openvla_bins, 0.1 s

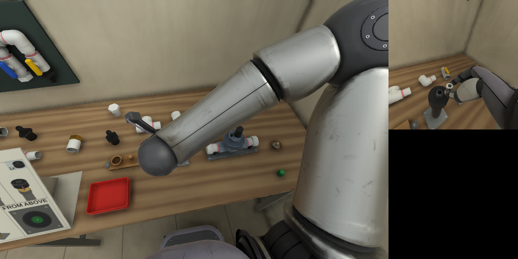R -52 -1 482, -35 9 93, 78 -51 35, 0, tips 13 32 104, 13 50 105, 5 38 54, -8 36 48. Base. Head -9 55. Camera 624, 0 -57 -82

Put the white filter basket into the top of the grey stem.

124 125 132 136 128 128 0 128 128 128 128 128 128 128 128 128 128 128 128 128 128 128 128 128
